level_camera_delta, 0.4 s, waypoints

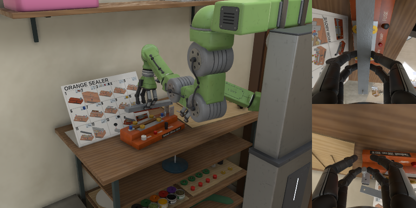R 155 625 1349, -25 86 45, -73 14 -67, 28, tips 18 -22 147, 18 22 147, -18 13 148, -18 -13 148. L -57 557 1327, -10 99 -10, 68 0 -73, 23, tips 18 19 146, 18 -20 145, -18 -20 146, -18 19 146. Base. Camera 716, 0 38 92, 100 1 0

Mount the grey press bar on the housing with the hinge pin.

R498500496500500500499t500500500i500500500m500482493r500518492 L501499498500500500486t500466482i500546468m500547468r500454471 B500500500
